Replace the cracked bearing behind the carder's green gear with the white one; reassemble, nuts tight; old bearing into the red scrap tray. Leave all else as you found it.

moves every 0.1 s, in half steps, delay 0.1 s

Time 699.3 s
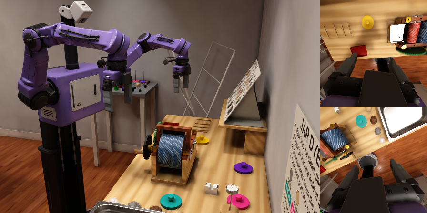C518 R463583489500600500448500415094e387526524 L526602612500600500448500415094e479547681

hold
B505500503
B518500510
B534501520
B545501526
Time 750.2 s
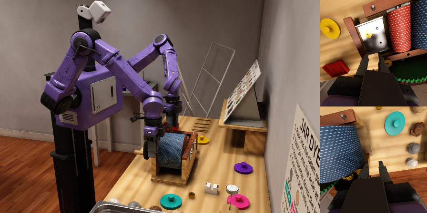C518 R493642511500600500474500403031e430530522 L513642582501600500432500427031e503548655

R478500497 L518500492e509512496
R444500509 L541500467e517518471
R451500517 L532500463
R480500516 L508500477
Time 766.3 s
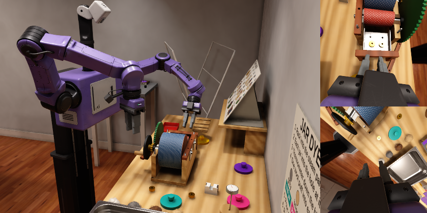C518 R473610499500600500564500423032e394528497 L535644588477580445407499537025e504576686

L531460423
L522472446499492498500
L511484472
R500498502
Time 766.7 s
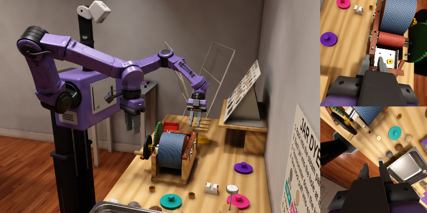C518 R473611499500600500564500423032e394528497 L541637574483580443404499527025e508570675

hold
hold
hold
hold
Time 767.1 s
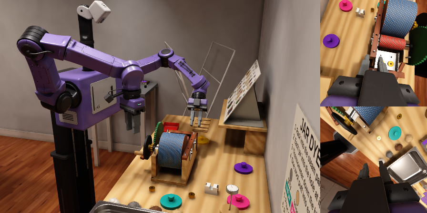C518 R473610499500600500564500423032e394528497 L541636572484580442404500527025e508569674

hold
L500500500
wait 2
L497516489
L493532478
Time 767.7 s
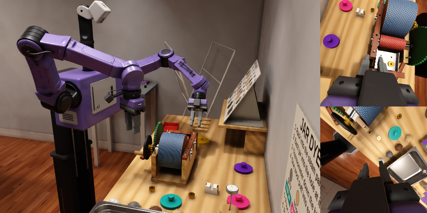C518 R473610499500600500564500423032e394528497 L541636572484580442404500527025e509569674

L493540471500502502500
L494536476
L496522484
L498510493
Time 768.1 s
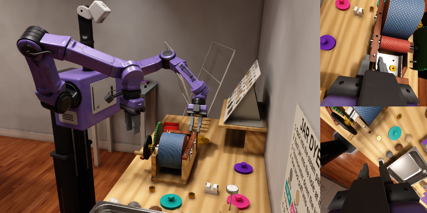C518 R473610499500600500564500423032e394528497 L540642568483580442404499528025e511571670

hold
hold
hold
L500500500500500500474
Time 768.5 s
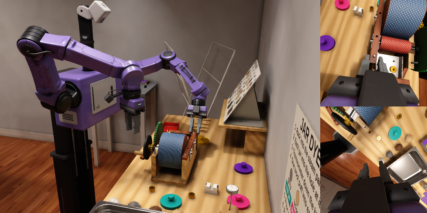C518 R473610499500600500564500423032e394528497 L540643567483580442404499527025e511572669

hold
hold
hold
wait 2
L500480500e497498505
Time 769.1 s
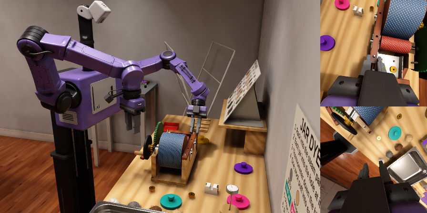C518 R473610499500600500564500423032e394528497 L540643567483580442404499527018e511572669

L500458500e494490507
L500426500e489478510
L498402501
L497376505500502500500
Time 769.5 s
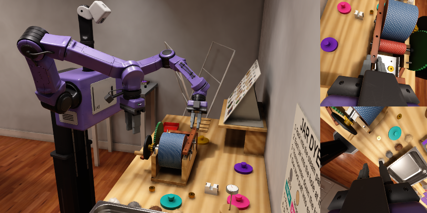C518 R473610499500600500564500423032e394529497 L540635567483580442404499527018e510570670

L495358513500504500500
L494346525500506500500
L488346540500508500500
L480354563500512500500e468474539
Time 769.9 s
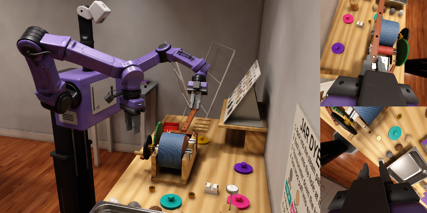C518 R473610499500600500564500423032e394529497 L539610570482580443404500529018e506562673

L469372583500516500500
L458412605500518502500
L447458617500522502500
L441522615500524502500
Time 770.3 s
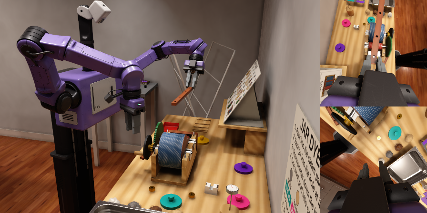C518 R473610499500600500564500423032e394528497 L534590585478580444407500538018e499559682

L440574603500526502500
L445616581501526502500
L452638562502526500500
L460650544502524500500
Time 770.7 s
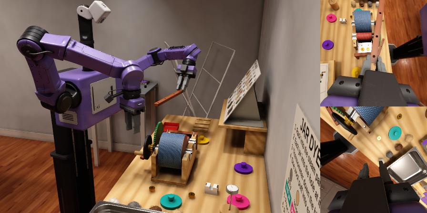C518 R473610499500600500564500423032e394529497 L524602603469580448414500551018e492570697

L468654531500520500500
L474656522500516500500
L479658518500514500500
L485660513500510500500
